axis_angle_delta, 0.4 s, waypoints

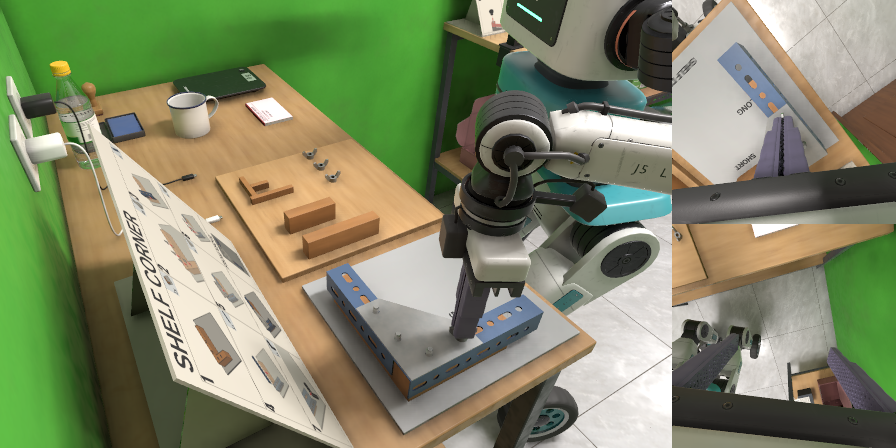R 349 -380 296, 0 0 -100, 0 -100 0, 128. L 375 468 84, 0 0 -100, 13 99 0, 3. Base. Camera 570 831 548, -8 -77 -63, -99 11 0

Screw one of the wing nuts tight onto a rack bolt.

right position: 0.0 0.0 0.0
left position: 0.0 0.0 0.0; gripper: 2.7
base: 0.0 0.0 0.0
